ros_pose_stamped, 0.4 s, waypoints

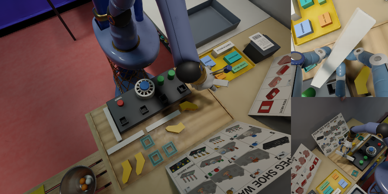R 517 187 166, 1 59 -81, 62 -63 -46, 24, tips 0 -25 146, 14 11 144, -13 11 144. Base. Camera 670 -166 726, -37 14 -92, 48 87 -6
pose: {position: {x: 0.5175, y: 0.1867, z: 0.1665}, orientation: {x: -0.898, y: -0.311, z: -0.107, w: 0.293}}
gripper: {position: 0.0238}
thumb: {thumb_x: 0.0000, thumb_y: -0.0247, thumb_z: 0.1458}
index: {index_x: 0.0141, index_y: 0.0108, index_z: 0.1440}
middle: {middle_x: -0.0134, middle_y: 0.0109, middle_z: 0.1438}
base: {forward: 0.0000, left: 0.0000, turn_left: 0.000}

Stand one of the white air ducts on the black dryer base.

pose: {position: {x: 0.5000, y: 0.1660, z: 0.2163}, orientation: {x: -0.732, y: -0.448, z: -0.299, w: 0.416}}
gripper: {position: 0.0092}
thumb: {thumb_x: 0.0000, thumb_y: -0.0162, thumb_z: 0.1428}
index: {index_x: 0.0110, index_y: 0.0059, index_z: 0.1421}
middle: {middle_x: -0.0103, middle_y: 0.0059, middle_z: 0.1416}
